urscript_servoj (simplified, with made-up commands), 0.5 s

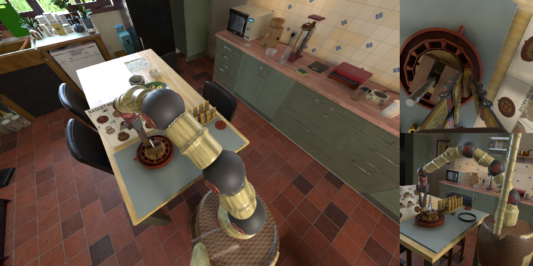R joints -31 34 20 71 0 55 -93, 630 360 160, 0 -1 -100, 82 57 0, 19. Torso joints 356. Base. Camera 48 174 911, 53 -19 -82, -33 -94 1
servoj([-0.5421, 0.5947, 0.3428, 1.2466, -0.0078, 0.9541, -1.6310])
rq_move(219)
set_torso([0.356])
set_base([0.000, 0.000, 0.0000])

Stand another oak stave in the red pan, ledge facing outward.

servoj([-0.5346, 0.5660, 0.3214, 1.2446, -0.0077, 1.0054, -1.6390])
